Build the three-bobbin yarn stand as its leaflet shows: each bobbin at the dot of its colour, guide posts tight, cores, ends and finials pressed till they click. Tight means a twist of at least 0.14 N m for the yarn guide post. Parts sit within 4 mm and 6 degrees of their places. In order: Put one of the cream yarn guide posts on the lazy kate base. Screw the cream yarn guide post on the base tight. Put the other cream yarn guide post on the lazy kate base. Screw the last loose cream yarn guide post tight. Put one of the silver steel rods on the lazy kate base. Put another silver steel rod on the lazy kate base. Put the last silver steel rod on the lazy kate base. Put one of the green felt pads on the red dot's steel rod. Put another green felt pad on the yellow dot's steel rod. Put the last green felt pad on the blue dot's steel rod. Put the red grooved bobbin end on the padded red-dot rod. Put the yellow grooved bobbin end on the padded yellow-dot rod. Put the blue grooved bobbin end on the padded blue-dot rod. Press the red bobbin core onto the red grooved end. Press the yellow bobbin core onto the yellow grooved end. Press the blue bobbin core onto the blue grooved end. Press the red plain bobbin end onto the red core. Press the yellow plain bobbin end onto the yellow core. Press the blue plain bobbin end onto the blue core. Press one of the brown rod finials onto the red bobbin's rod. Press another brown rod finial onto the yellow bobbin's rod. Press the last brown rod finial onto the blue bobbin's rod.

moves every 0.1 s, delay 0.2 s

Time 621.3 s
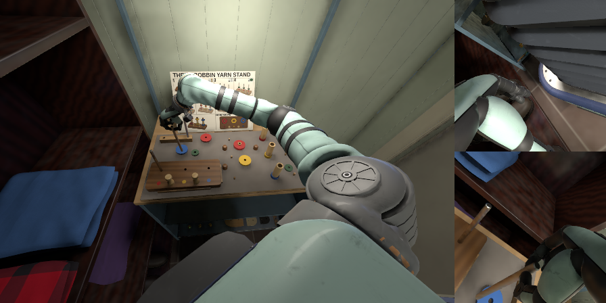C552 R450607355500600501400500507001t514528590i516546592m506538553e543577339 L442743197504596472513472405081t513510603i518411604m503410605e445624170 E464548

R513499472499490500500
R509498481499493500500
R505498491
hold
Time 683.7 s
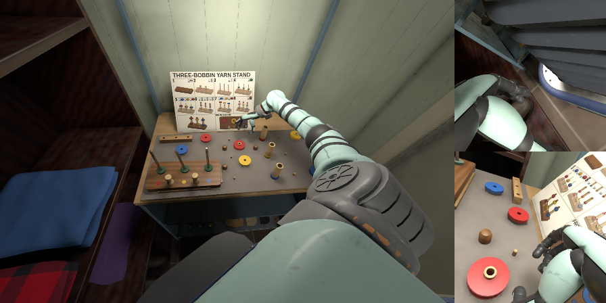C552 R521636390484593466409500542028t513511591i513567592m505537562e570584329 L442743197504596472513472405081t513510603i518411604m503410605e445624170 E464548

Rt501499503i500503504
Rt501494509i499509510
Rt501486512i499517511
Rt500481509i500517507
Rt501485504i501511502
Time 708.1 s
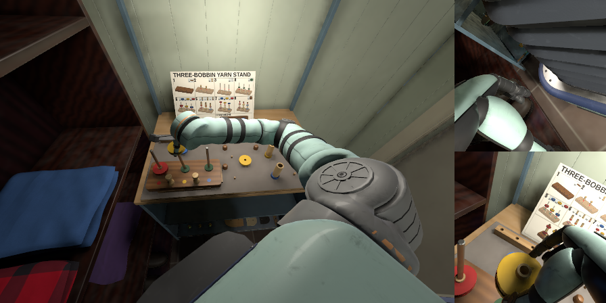C552 R455606339463593497492500600037t513504605i512570605m505538553e543586335 L443743197504596472513472405081t513510603i518411604m503410605e445624170 E464548

R501506499
R501507499
R500504499t500512499i502489499m500500499
hold
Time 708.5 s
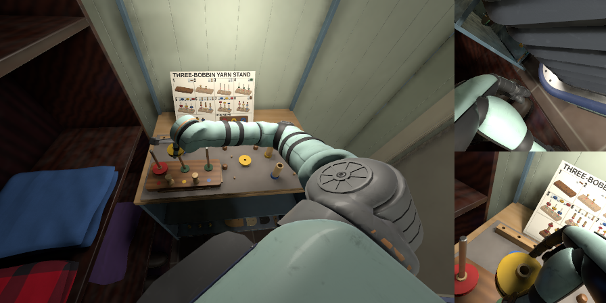C552 R454610339463593497492500600037t513504605i512570605m505538553e543587334 L442743197504596472513472405081t513510603i518411604m503410605e445624170 E464548

hold
hold
R502514500
R504532501
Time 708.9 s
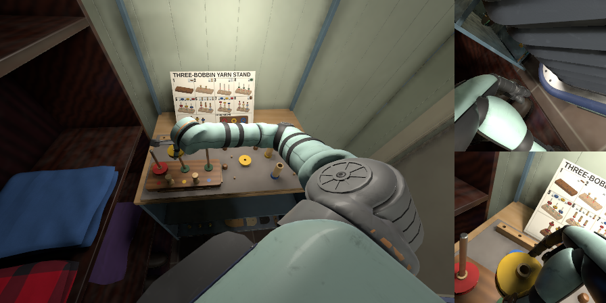C552 R454611339463593497492500600037t512504604i513570605m505538552e543587334 L442743197504596472513472405081t513510603i518411604m503410605e445624170 E464548

R504540502e512513491
R504542502e511511491
R504538501e509511492
R503531500
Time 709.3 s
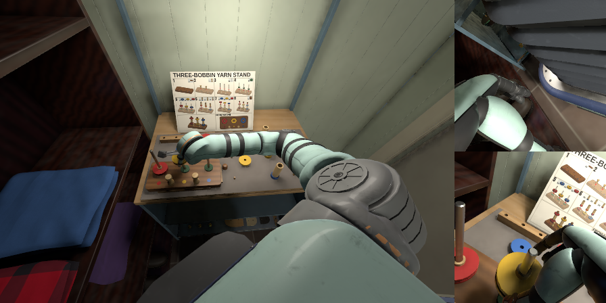C552 R455627340463593497492500600037t512504604i513570605m505538552e547593330 L442744197504596472513472405081t513510603i518411604m503410605e445624170 E464548

R502523500
R502516501
R502508500
hold
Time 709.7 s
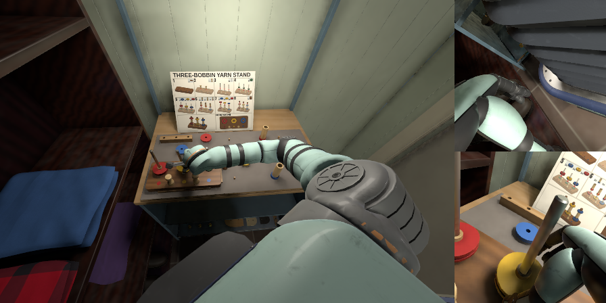C552 R457640341463593497492500600037t512504604i513570605m505538552e549597327 L442743197504596472513472405081t513510603i518411604m503410605e445624170 E464548

Rt502512500i500489499
hold
Rt501509500i500492499
R500498500500499500500t500503500i501497500
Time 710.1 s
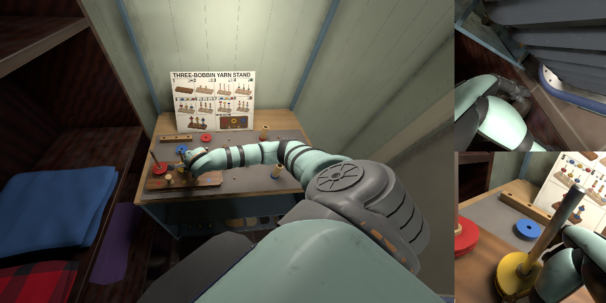C552 R457640341463593497492500600037t513504604i513570605m505538552e549597327 L442743197504596472513472405081t513510603i518411604m503410605e445624170 E464548

R500499500500498500500t499500500i501500500
R500499499500498500500t499499500i501501500
R501498499500498500500t499498500i500502500
Rt500498500i500502500
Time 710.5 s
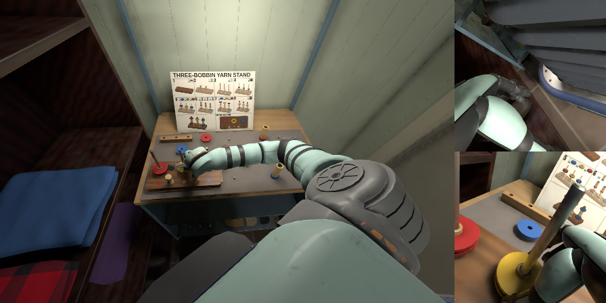C552 R457640341463593496490500599039t512503604i513572605m505538552e549597328 L442743197504596472513472405081t513510603i518411604m503410605e445624170 E464548

R500497499500499500500t500495500i500507500m500500502
R500495500t501494500i500509500m500499505
R500492500500501500500t501496500m500499507
R500486499500502500500m500499506
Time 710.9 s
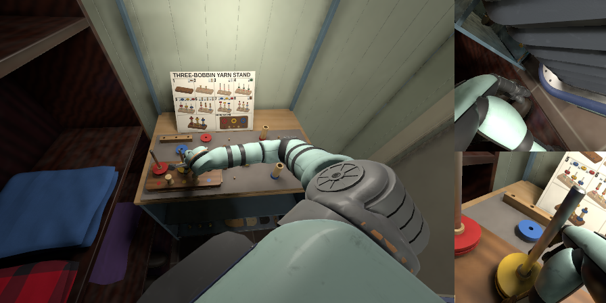C552 R457639341463593495488500599047t512498604i513578605m505537554e550596328 L442743197504596472513472405081t513510603i518411604m503410605e445624170 E464548

R501479499500503500500i499501500m500500505
R501471499e497491506
R500465500500501500500t500501500e496487509
R500466500m500500501e496488508
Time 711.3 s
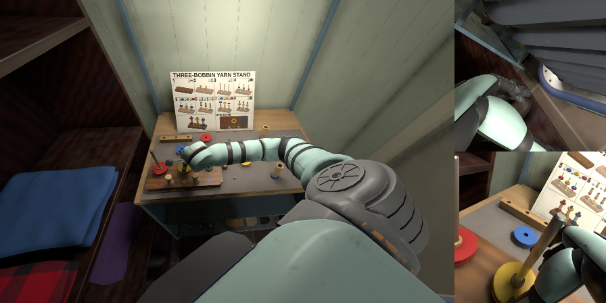C552 R457630341463593497491500600050t513496604i513582605m505536561e549594330 L442744197504596472513472405081t513510603i518411604m503410605e445624170 E464548

R500471499e496490507
R500476499
R500481500
R500488499
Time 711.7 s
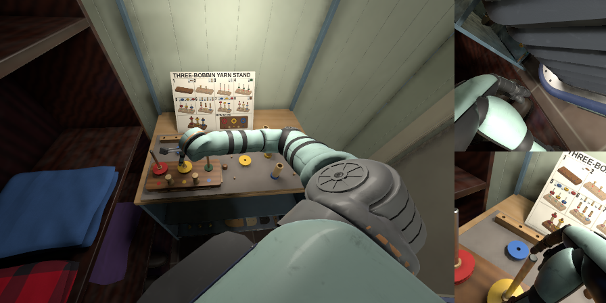C552 R457617341463593497491500600049t513497604i512582605m505536562e547589333 L442743197504596472513472405081t513510603i518411604m503410605e445624170 E464548

hold
hold
hold
Re500508495
Re497524485
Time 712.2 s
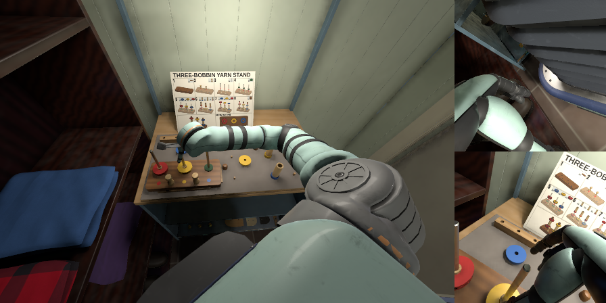C552 R456615340463593497491500600049t513497604i512582605m505536562e547588333 L442743197504596472513472405081t513510603i518411604m503410605e445624170 E464548

Re494535477
Re492537472
Re490533472
Re493520482
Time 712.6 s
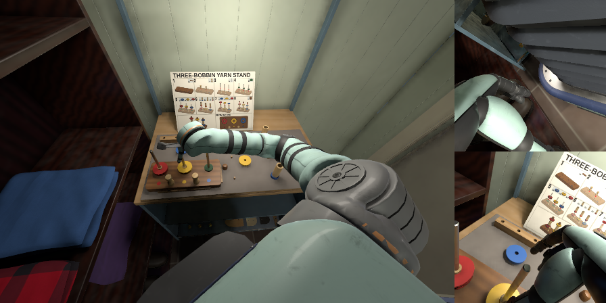C552 R456615340463593496491501600049t513497604i512582605m505536562e544601324 L442743197504596472513472405081t513510603i518411604m503410605e445624170 E464548

hold
hold
R512492505501492500500
R523486510501485500500
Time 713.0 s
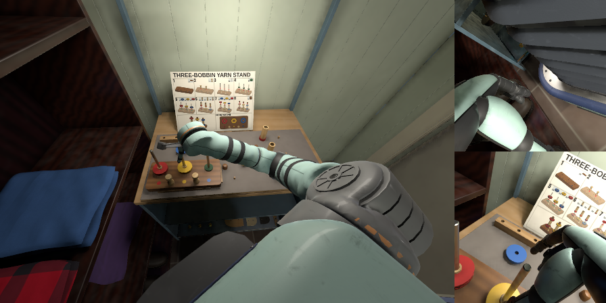C552 R457615340463593496491500600049t513497604i512582605m505536562e543606320 L442743197504596472513472405081t513510603i518411604m503410605e445624170 E464548

R528484512500482501500
R529484512500481500500
R528484511500481500500
R528487511499482500500
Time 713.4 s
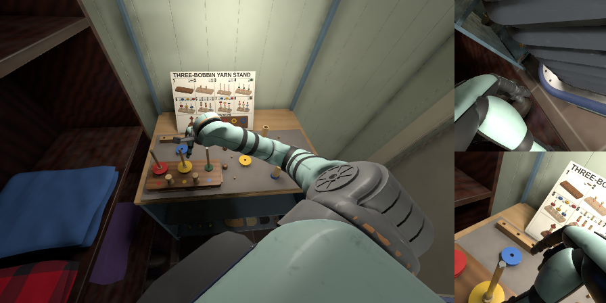C552 R466610344465593489469500595049t513497604i512582605m505536562e560598324 L442743197504596472513472405081t513510603i518411604m503410605e445624170 E464548

R532494511499482500500
R536500511500481500500e538490486
R542505511500482500500e537492482
R546508511500483500500e536492480
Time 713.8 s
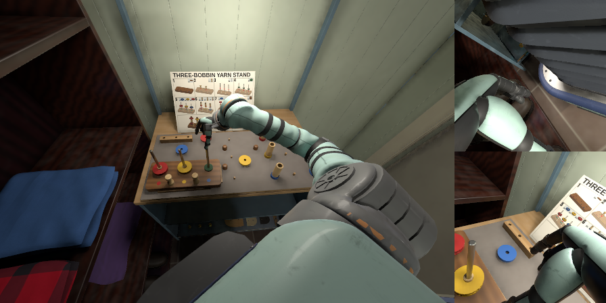C552 R482607350470593478441500580049t513497604i512582605m505536562e577591321 L442744197504596472513472405081t513510603i518411604m503410605e445624170 E464548

R548510510500486500500e533493478
R550510508500489500500e529494476
R551510506500491499500e526496475
R551511505500493499500
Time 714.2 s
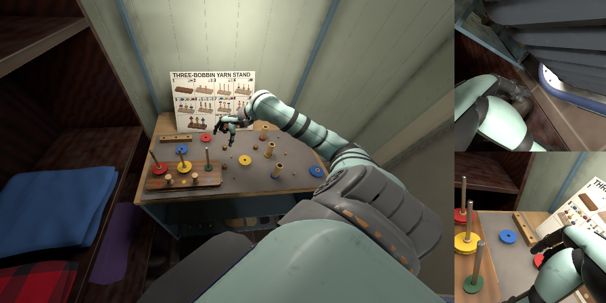C552 R504611354474593472425499566049t513497604i512582605m505536562e591588311 L442744197504596472513472405081t513510603i518411604m503410605e445624170 E464548

R551511504500495499500
R551511503
R551511501500501499500
R551511499500504499500e515502472
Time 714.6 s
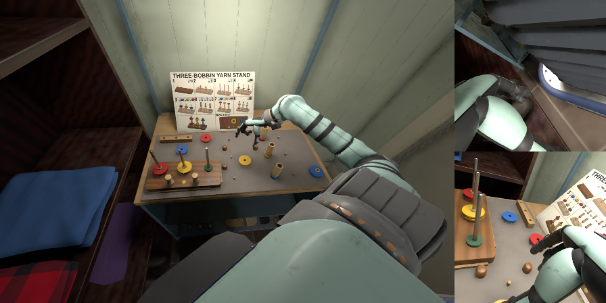C552 R524615356476593471420499560049t513497604i512582605m505536562e601587300 L442744197504596472513472405081t513510603i518411604m503410605e445624170 E464548

R552511497499507499500e513504469
R552511495499510499500e512503467
R551511494499513498500e511502466
R550511492499515498500
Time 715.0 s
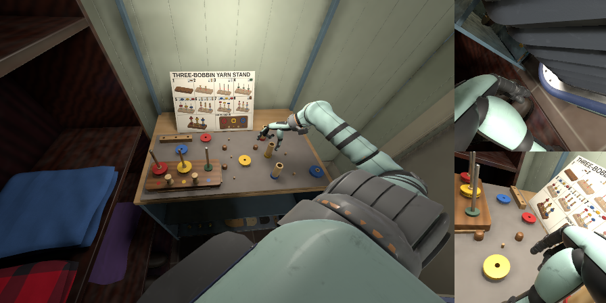C552 R550621356473592473427498568049t513497604i512582605m505536562e607588286 L442743197504596472513472405081t513510603i518411604m503410605e444624170 E464548

R547511491499516499500
R542510491500517499500
R535509490500518499500
R529507490499519499500
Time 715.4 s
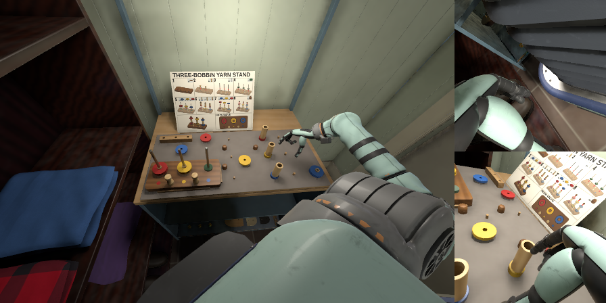C552 R569625353468592479443499582049t513497604i512582605m505536562e610589271 L442743197504596472513472405081t513510603i518411604m503410605e444624170 E464548

R526506490499519499500
R525506490500518499500
R525506490500518499500
R524505490500518500500e494505476
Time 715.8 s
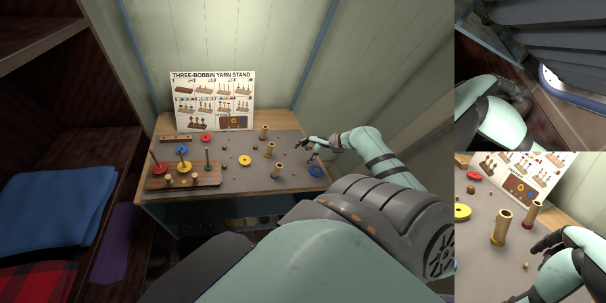C552 R583628349464593489469499595049t513497604i512582605m505536562e610590259 L442743197504596472513472405081t513510603i518411604m503410605e444624170 E464548

R524505491500518500500e493506478
R524505491499519499500e494504479
R524505491500519499500
R524505490500518500500
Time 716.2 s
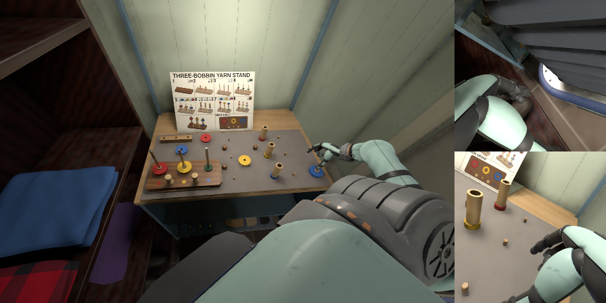C552 R594631345462592499497499600049t513497604i512582605m505536562e607592249 L442744198504596472513472405081t513510603i518411604m503410605e444624171 E464548

R524505490500518500500
R524505491500518499500
R522504492500517499500
R519503493500515500500
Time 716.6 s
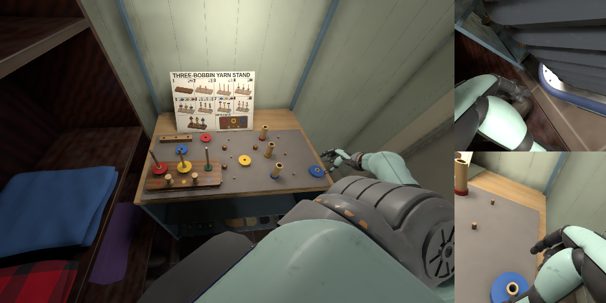C552 R606634341463592510525499597049t513497604i512582605m505536562e604593241 L442743198504596472513472405081t513510603i518411604m503410605e444624170 E464548

R511501496500509500500
hold
hold
hold
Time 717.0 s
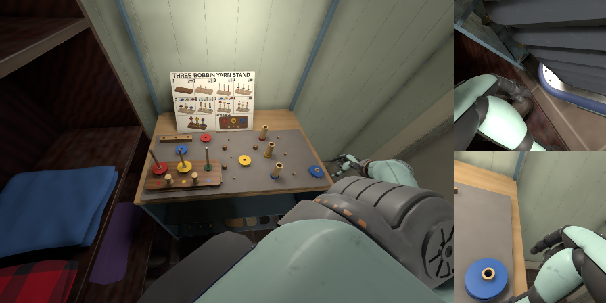C552 R613636339466592517542499591049t513497604i512582605m505536562e602594239 L442743198504596472513472405081t513510603i518411604m503410605e444624170 E464548

hold
hold
R497499501
hold
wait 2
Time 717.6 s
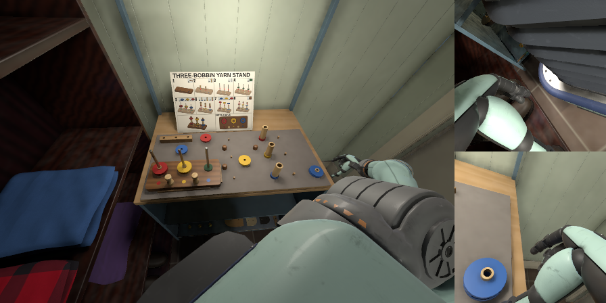C552 R612636339466592516542499591049t513497604i512582605m505536562e602594239 L442743198504596472513472405081t513510603i518411604m503410605e444624170 E464548

R490503504
R481508508
R479512509
R480515508
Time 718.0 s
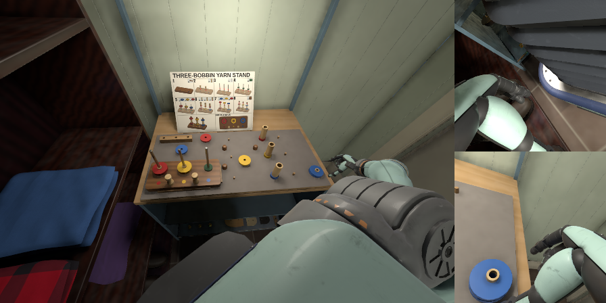C552 R608638341466592516542499591049t513497604i512582605m505536562e601597240 L442743198504596472513472405081t513510603i518411604m503410605e444624171 E464548

R487516505
R494517502
R498514501e491510502
R498510500
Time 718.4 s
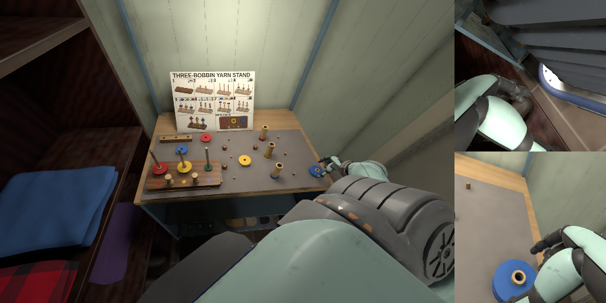C552 R603646343466593516542499591049t513497604i512582605m505536562e597602242 L442743197504596472513472405081t513510603i518411604m503410605e444624170 E464548

hold
R499500500
hold
hold
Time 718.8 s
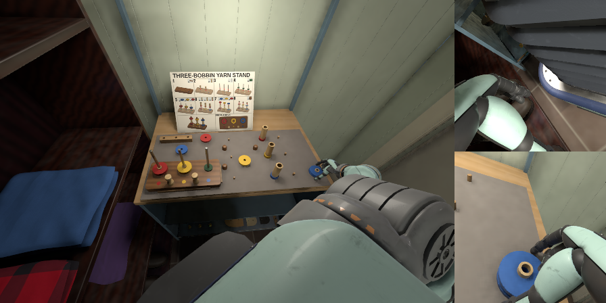C552 R603649343466593516542499591049t513498604i512582605m505536562e595604242 L442744198504596472513472405081t513510603i518411604m503410605e444624171 E464548

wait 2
Rt500507500i501495500
hold
Rt500506500i500495500
Rt500506500i500495500
Rt500506500i500494500
Ri500495500
Rt500503500i500497500
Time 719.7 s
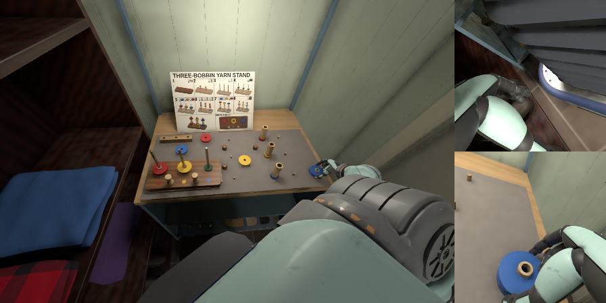C552 R603649343466593516542499591038t513505604i513575605m505536562e595604242 L442744198504596472513472405081t513510603i518411604m503410605e444624171 E464548

Rt500507500i500493500m500500498
Rt500511500i500488500m500500497
hold
Rt501512500i501488500m500500497
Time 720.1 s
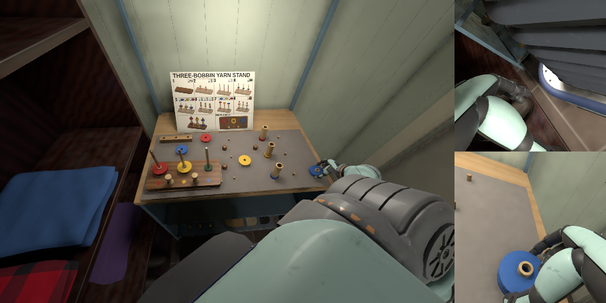C552 R603649343466593516542499591036t513506604i513573605m505536560e595604242 L442744198504596472513472405081t513510603i518411604m503410605e444624171 E464548

Rm500500497
hold
Rt500512499m500500497
hold
R499497501
R499494501m500500498
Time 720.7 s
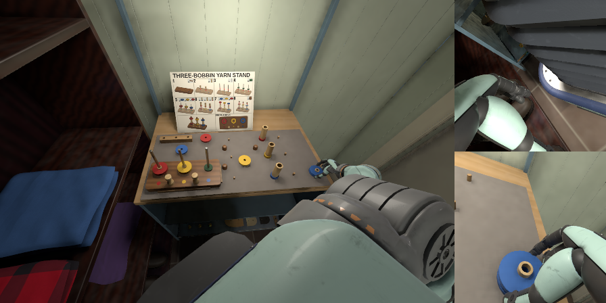C552 R603649343466593516542499591035t513507605i513573605m505536556e595604242 L442744198504596472513472405081t513510603i518411604m503410605e444624171 E464548

R496487501500499500500
R490478501500496500500
R479474502500491500500m500501499
R466476503500486500500
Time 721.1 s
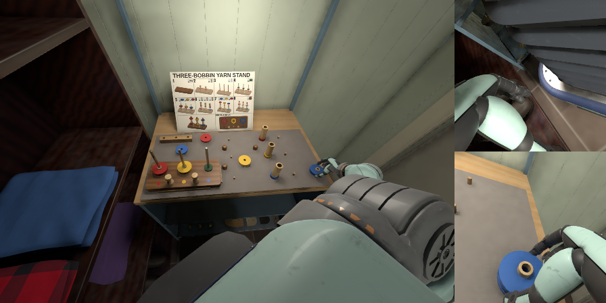C552 R601644343465593516540499592035t513507604i513573605m505536554e597602242 L442744197504596472513472405081t513510603i518411604m503410605e444624171 E464548

R459479504500483500500
R457480505500481500500
R457480505499481500500e511492517
R457480505499481500500
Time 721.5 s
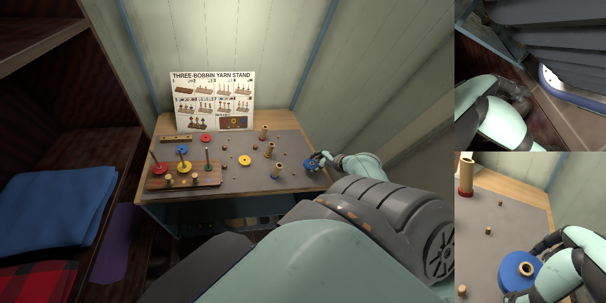C552 R585634344463593507516499599035t513507604i513573605m505537553e603597245 L442744198504596472513472405081t513510603i518411604m503410605e444624171 E464548

R456481505500481501500
R456482505500481501500
R456483505500481501500
R456484504500481501500
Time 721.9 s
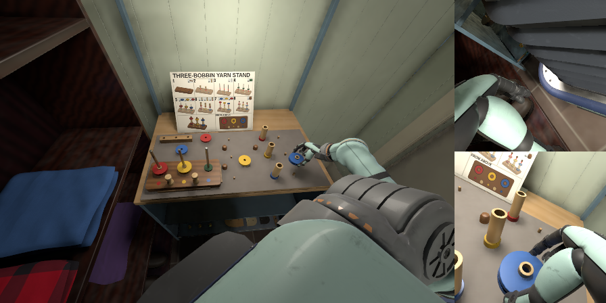C552 R568627346463593497491500600035t513507604i513573605m505537553e607593256 L442744198504596472513472405081t513510603i518411604m503410605e444624171 E464548

R456485504500481501500e501497535
R456486505500481500500e498498538
R456487505500481500500
R456487505500481501500
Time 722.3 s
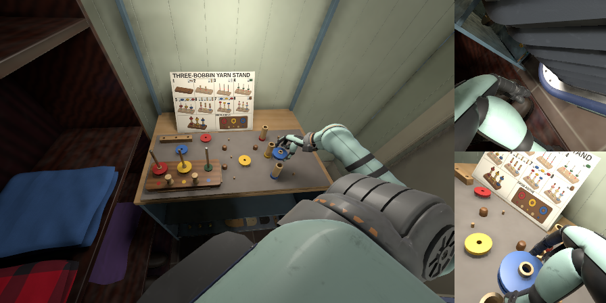C552 R547621348466593486460500592035t513507604i513573605m505537553e608591271 L442744197504596472513472405081t513510603i518411604m503410605e444624171 E464548

R456487505500482501500
R456487504500482500500
R456487504500481501500e483497544
R456487504500481501500e477499544
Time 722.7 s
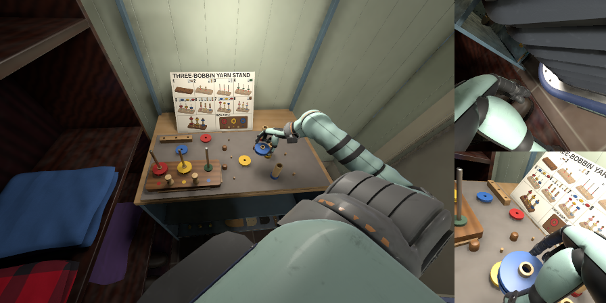C552 R528616349472593476436500577035t513507604i513573605m505537553e605588290 L442744197504596472513472405081t513510603i518411604m503410605e444624171 E464548

R455487504500481500500
R455487504500481501500
R456487504500482501500
R456487504500482501500
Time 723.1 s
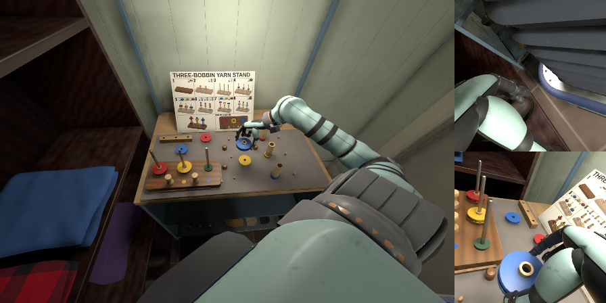C552 R512612351479593469418500558035t513507604i513573605m505537553e594587309 L442743197504596472513472405081t513510603i518411604m503410605e444624170 E464548

R457487504501482501500e458502534
R458488503501483501500e457502529
R463490502500485500500e461499524
R471493501500488500500
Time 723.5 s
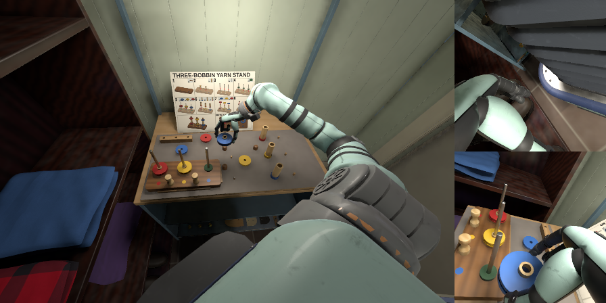C552 R491606352489593464405500530035t513507604i513573605m505537553e577586324 L442743197504596472513472405081t513510603i518411604m503410605e445624170 E464548

R481495500501492501500
R492496500
hold
hold
